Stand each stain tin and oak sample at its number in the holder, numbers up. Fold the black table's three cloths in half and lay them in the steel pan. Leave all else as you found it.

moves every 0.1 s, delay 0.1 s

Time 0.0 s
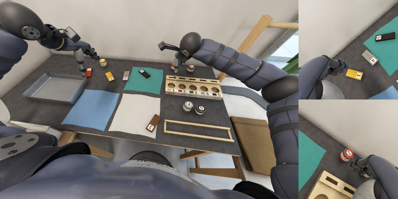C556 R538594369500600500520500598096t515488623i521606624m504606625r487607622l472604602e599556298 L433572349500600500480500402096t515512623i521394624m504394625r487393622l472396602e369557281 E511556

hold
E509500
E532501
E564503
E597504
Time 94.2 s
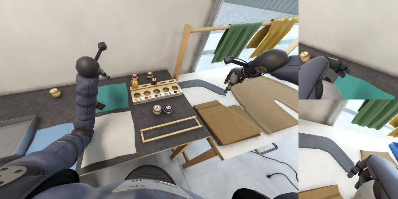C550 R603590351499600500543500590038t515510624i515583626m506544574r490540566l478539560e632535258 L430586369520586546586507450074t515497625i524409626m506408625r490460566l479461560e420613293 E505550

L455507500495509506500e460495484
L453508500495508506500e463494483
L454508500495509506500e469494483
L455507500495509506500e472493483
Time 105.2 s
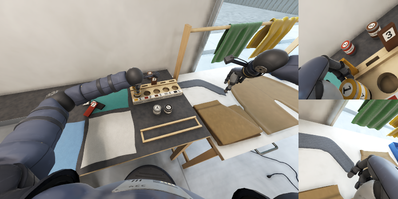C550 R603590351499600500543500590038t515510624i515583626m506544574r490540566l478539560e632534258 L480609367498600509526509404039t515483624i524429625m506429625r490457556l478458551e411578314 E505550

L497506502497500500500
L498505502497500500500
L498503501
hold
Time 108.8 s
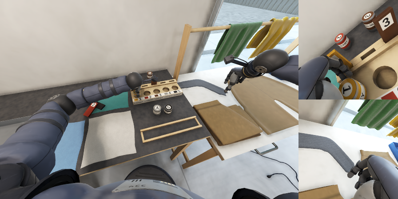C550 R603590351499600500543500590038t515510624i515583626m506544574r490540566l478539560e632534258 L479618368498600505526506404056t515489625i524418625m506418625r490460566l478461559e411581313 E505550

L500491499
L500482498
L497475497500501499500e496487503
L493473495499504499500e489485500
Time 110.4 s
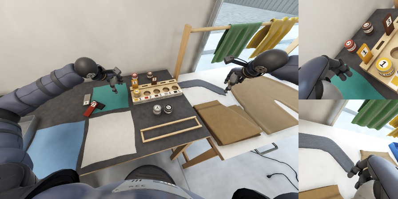C550 R603590351499600500543500590038t515510624i515583626m506544574r490540566l478539560e632534258 L455597358508600502485504401056t515489625i524418625m506418625r490460566l478461559e379569292 E505550

Lt500502500i499496501m500505498
Lt500509501i497488501m499518489
Lt500518500i495482500m499532472
Lt500520498i494484498m500532460
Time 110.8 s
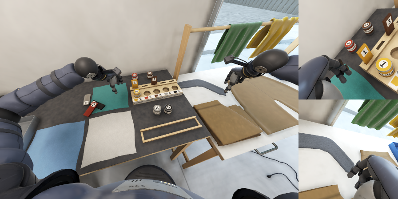C550 R603590351499600500543500590038t515510624i515583626m506544574r490540566l478539560e632534258 L455597358508600502485504401061t515498626i521406627m505437613r490460566l478461559e379569292 E505550

Lt500515497i494488497m501519462
hold
hold
Lt500501500m500500497
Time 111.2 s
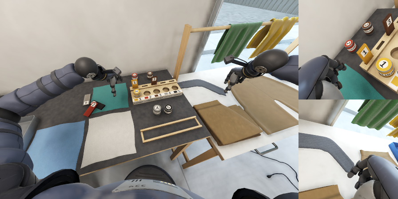C550 R603590351499600500543500590038t515510624i515583626m506544574r490540566l478539560e632534258 L455597358508600502485504401072t515512623i515394624m506456575r490460566l478461559e379569292 E505550

hold
hold
hold
L497501500500503499500t500496501i500509502
L494501499499507499500t500488502i500517502
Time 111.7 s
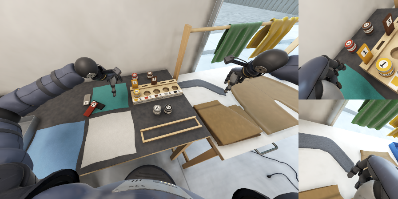C550 R603590351499600500543500590038t515510624i515583626m506544574r490540566l478539560e632534258 L455597358508600502484504401072t515512623i515394624m506456574r490460566l478461559e379569291 E505550

L490501499498510499500t500488501i500516501
L488502499498512499500t500487500i500511500
L486504498498514498500t500490500i500504500
L485504498497516498500t500497500i500504500
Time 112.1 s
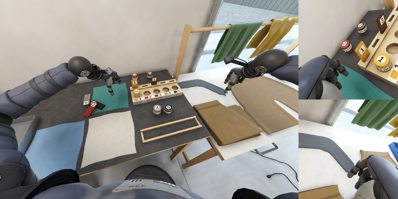C550 R603590351499600500543500590038t515510624i515583626m506544574r490540566l478539560e632534258 L451598358510600498469501405048t515498624i515413625m506456574r490460566l478461559e375567286 E505550

L485503498497516498500t500491501i500512500m500500498r500500498l501500499
L485502499498516498500t500496500i500503500m500500499r499500500l501500500
L484503499498516498500t500487499i500509499m500500498r500500498l500500499
L485504498497516498500t500501500i500494500m500500501r500500501l500500501
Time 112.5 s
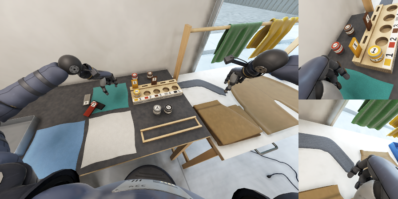C550 R603590351499600500543500590038t515510624i515583626m506544574r490540566l478539560e632534258 L444600357511599492446499416037t515490625i515420626m506456573r490460565l479461559e372566282 E505550

L485504498497516498500
L485503498497516498500t500506500
L485503498497517498500e501500502
L485503498497517498500e503499506
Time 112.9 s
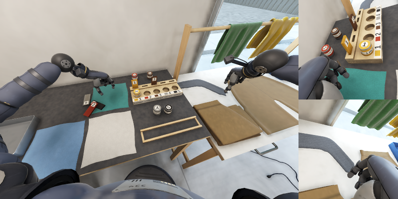C550 R603590351499600500543500590038t515510624i515583626m506544574r490540566l478539560e632534258 L437601356512598484427498431041t515491625i515415626m506456574r490460566l479461560e372566282 E505550

L485503499497516499500
L486503498498516498500
L486503498498516498500
L485504498497516498500
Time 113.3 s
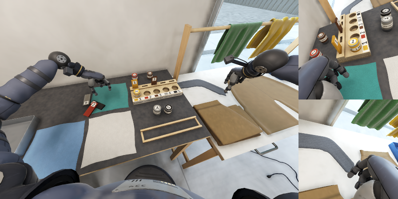C550 R603590351499600500543500590038t515510624i515583626m506544574r490540566l478539560e632534258 L431602355510597478413498451041t515492624i515415626m506456574r490460566l479461560e374567284 E505550

L486504499497516498500
L486504498497516499500
L486503498497517499500
L486503498497517499500
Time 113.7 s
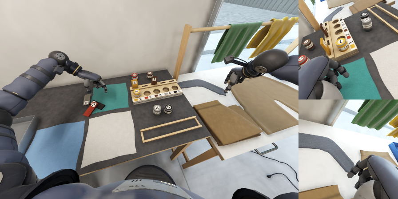C550 R603590351499600500543500590038t515510624i515583626m506544574r490540566l478539560e632534258 L424604354506596472403499474041t515492624i515415626m506456574r490460566l479461560e378569290 E505550

L486505498497516499500
L485507498497516499500
L485512498497516499500
L485517498497516500500
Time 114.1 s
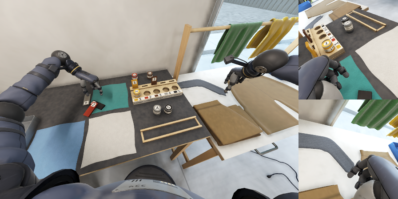C550 R603590351499600500543500590038t515510624i515583626m506544574r490540566l478539560e632534258 L418607353501594467400501499041t515492624i515415626m506456574r490460566l479461560e383570296 E505550

L486521497497515501500
L488521497498513501500
L491518498498511501500
L493513499498508501500
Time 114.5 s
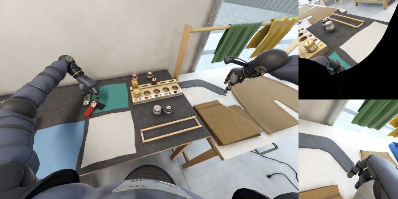C550 R603590351499600500543500590038t515510624i515583626m506544574r490540566l478539560e632534258 L411615351494593464402501520041t515492624i515415626m506456574r490460566l479461560e388572300 E505550

L496507499499504501500
hold
hold
hold
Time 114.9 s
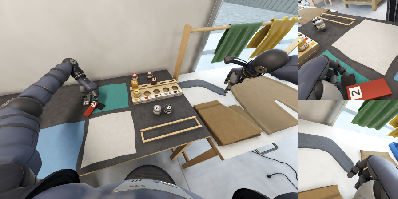C550 R603590351499600500543500590038t515510624i515583626m506544574r490540566l478539560e632534258 L410618351491592463403500525041t515492624i515415626m506456574r490460566l479461560e389573301 E505550

L501502500501501500500
L502505499502503499500
L502509499503504499500
L502512498503504500500
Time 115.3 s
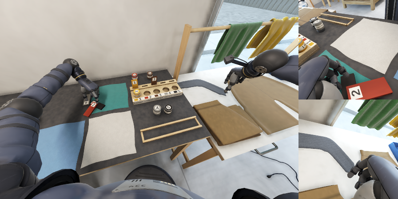C550 R603590351499600500543500590038t515510624i515583626m506544574r490540566l478539560e632534258 L410620351490594466404501529041t515492624i515415626m506456574r490460566l479461560e389573301 E505550

L502513498503504500500
L501512499
L501510500501501499500e500501499
L501507500e500499501
